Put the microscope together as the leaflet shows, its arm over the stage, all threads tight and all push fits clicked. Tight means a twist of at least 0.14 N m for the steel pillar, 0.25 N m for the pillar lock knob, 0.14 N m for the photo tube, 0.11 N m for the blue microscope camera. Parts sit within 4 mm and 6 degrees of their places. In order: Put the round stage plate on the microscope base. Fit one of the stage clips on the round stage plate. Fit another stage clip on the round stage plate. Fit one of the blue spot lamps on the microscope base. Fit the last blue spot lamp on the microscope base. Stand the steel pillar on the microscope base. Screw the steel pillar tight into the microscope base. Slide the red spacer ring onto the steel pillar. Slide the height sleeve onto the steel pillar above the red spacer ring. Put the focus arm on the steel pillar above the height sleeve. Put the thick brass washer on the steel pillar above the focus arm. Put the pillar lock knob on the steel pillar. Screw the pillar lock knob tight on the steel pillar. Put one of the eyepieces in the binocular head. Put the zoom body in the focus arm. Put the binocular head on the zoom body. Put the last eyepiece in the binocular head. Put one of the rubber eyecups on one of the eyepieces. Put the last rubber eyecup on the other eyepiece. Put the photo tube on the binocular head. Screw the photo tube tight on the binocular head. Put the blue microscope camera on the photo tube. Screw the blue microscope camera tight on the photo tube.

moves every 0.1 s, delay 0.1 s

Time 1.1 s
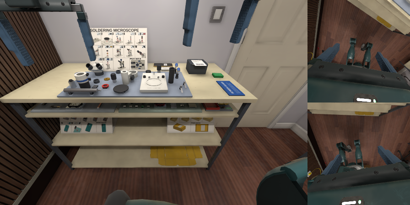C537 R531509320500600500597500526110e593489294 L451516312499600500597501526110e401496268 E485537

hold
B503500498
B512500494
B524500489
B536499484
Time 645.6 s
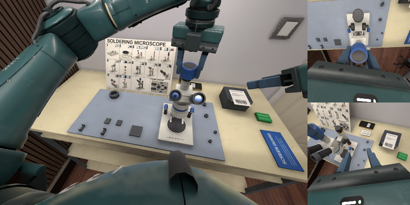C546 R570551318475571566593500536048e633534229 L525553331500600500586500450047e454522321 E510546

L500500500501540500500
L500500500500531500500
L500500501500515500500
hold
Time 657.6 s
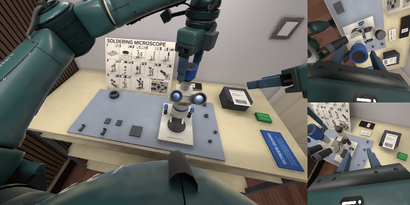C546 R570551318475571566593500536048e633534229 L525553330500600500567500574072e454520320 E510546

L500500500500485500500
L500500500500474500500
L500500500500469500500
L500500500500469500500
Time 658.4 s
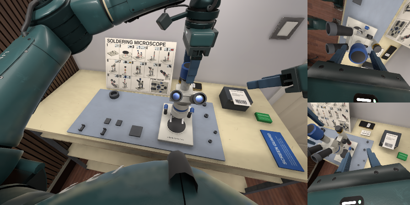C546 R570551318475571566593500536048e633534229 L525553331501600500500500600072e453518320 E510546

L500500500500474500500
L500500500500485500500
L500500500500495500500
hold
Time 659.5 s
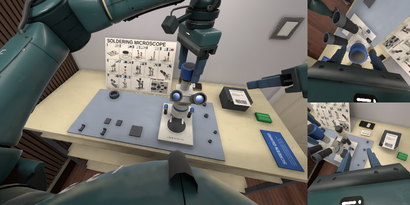C546 R570551318475571566593500536048e633534229 L525553331501600500470500595072e453517319 E510546

hold
L500500500500500500493
L500500500500500500493
L500500500500500500493
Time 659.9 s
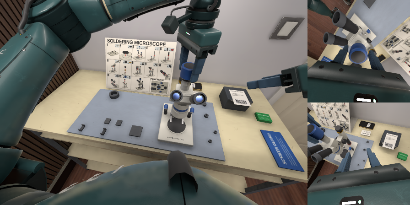C546 R570551318475571566593500536048e633534229 L525553331501600500470500595058e453517319 E510546

L500500500500500500493
L500500500500500500493
L500500500500500500493
L500500501500500500493
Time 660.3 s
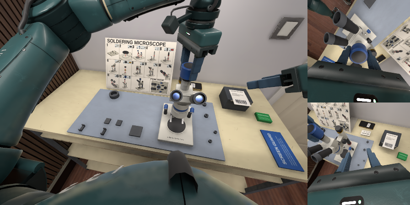C546 R570551318475571566593500536048e633534229 L525553330501600500470500595048e453517319 E510546

hold
L500500501500500500493
L500500500500500500504
hold
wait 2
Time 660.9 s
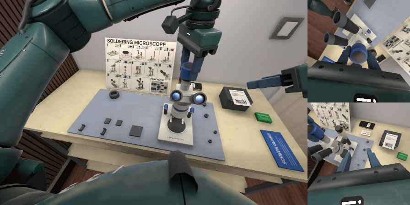C546 R570551318475571566593500536048e633534229 L525553330501600500470500595047e453517319 E510546

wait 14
L500500501500501500500
L500500501500505500500
L500500500500509500500
L500500500500511500500
L500500500500511500500
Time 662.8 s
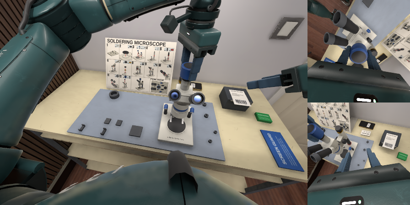C546 R570551318475571566593500536048e633534229 L525553330501600500477500597047e453517320 E510546

L500500500500511500500
L500500500500497500500
hold
hold
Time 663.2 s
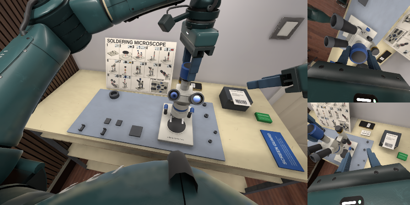C546 R570551318475571566593500536048e633534229 L525553330501600500485500599047e453517320 E510546

hold
hold
L500500500500500500524
hold
hold
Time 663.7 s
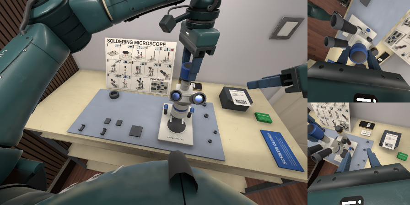C546 R570551318475571566593500536048e633534229 L525553330501600500482500598053e453517319 E510546

hold
hold
hold
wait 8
L500495500
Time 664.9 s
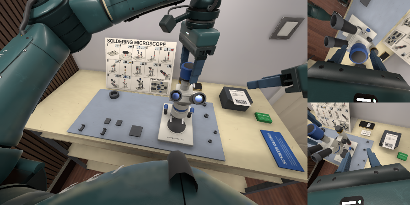C546 R570551318475571566593500536048e633534229 L525553330501600500482500598071e453517319 E510546

L500490500e500489496
L499484500e499481493
L498479499e498477492
L493478500500499500500e495477491
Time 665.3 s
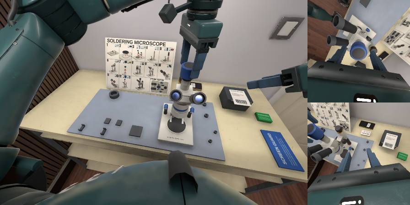C546 R570551318475571566593500536048e633534229 L525547330501600500482500598071e453513318 E510546

L486481500500498500500e488478491
L475488499500496500500e476484493
L465495498500495500500e466492497
L461500498499495500500e462499499
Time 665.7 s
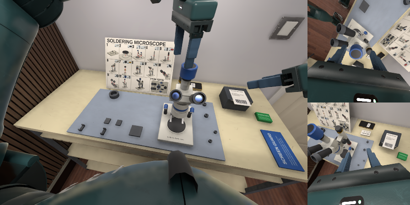C546 R570551318475571566593500536048e633534229 L517541330501600500478500598071e447504314 E510546

L460501498499494501500
L460503497499494501500
L461505497500494501500
L462507496500494500500
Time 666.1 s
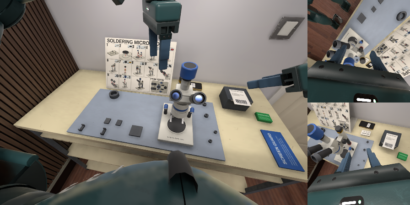C546 R570551318475571566593500536048e633534229 L499541329500600500470500595071e430504313 E510546

L462510494499493500500
L461512493499493501500
L460513493500492501500
L461513493500492500500
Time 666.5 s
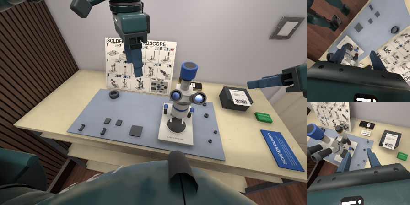C546 R572550318475571566593500536048e635533229 L485545327500600500460500592071e416507310 E510546

L462513492500492500500e465510483
L465512492499492501500e468509482
L468511492499493500500
L473511493500494500500
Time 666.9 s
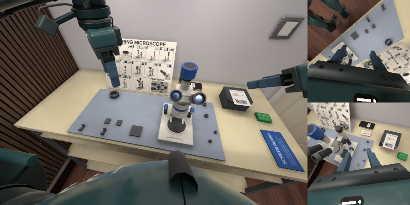C546 R570551318475571566593500536048e633534229 L467552323500600499449501586071e398513303 E510546

L478509494500495501500
L484506496500497501500
L489504498500498500500
L494502499
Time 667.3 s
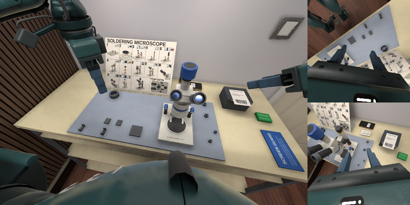C546 R570551318475571566593500536048e633534229 L458555321500600500444500583071e389517297 E510546

hold
hold
hold
hold
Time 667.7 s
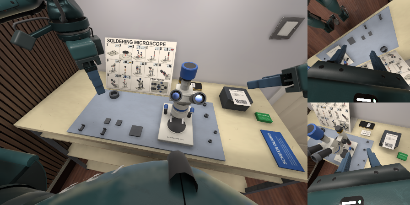C546 R570551318475571566593500536048e633534229 L457555320500600500443500582071e388518296 E510546

hold
hold
hold
hold
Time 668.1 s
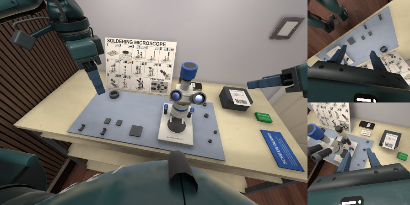C546 R570551318475571566593500536048e633534229 L457555320500600500443500582071e388518296 E510546

hold
hold
hold
hold
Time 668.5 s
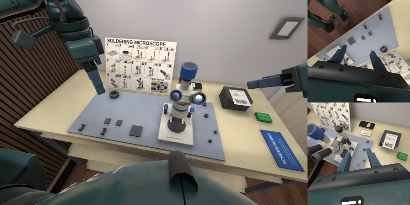C546 R570551318475571566593500536048e633534229 L457555320500600500443500582071e388518296 E510546

done
